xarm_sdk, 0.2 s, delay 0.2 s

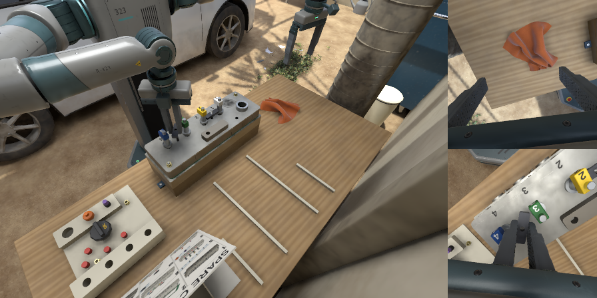R 488 -143 992, 0 0 -100, 71 71 0, 17. L 544 448 1040, 0 0 -100, -18 -98 0, 128. Base. Camera 918 -356 1482, -43 43 -79, 70 72 1
right.set_servo_cartesian([487.5, -142.7, 991.8, 180.0, -0.1, 134.8])
right.set_gripper_position(116)
left.set_servo_cartesian([544.2, 447.6, 1039.5, -180.0, 0.0, -10.5])
left.set_gripper_position(847)
base.move(0.0, 0.0, 0.0)

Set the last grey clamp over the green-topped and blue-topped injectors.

right.set_servo_cartesian([487.3, -142.8, 977.7, 180.0, -0.1, 134.8])
right.set_gripper_position(3)
left.set_servo_cartesian([544.1, 447.7, 1039.6, -180.0, 0.0, -10.5])
base.move(-0.1, 0.1, 0.0)
